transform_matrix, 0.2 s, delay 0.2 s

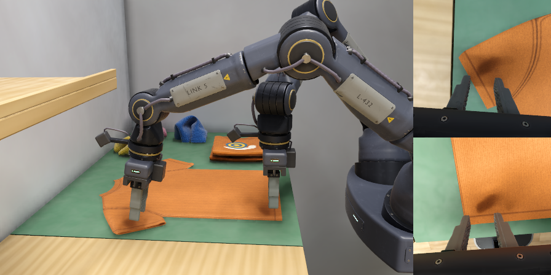R 374 134 819, 0 -1 -100, 0 -100 1, 35. L 657 218 820, 17 0 -99, 0 -100 0, 35. Base. Camera 404 1041 1192, 12 -96 -25, -99 -12 -2
right matrix: 1.000 0.000 -0.001 0.374 0.000 -1.000 -0.009 0.134 -0.001 0.009 -1.000 0.819; gripper: 0.035
left matrix: 0.985 -0.003 0.172 0.657 -0.003 -1.000 0.000 0.218 0.172 0.000 -0.985 0.820; gripper: 0.035
base: 0.000 0.000 0.000

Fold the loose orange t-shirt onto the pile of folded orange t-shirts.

right matrix: 1.000 0.000 0.002 0.374 0.000 -1.000 -0.005 0.142 0.002 0.005 -1.000 0.800
left matrix: 0.985 -0.003 0.174 0.661 -0.004 -1.000 0.001 0.219 0.174 -0.001 -0.985 0.800
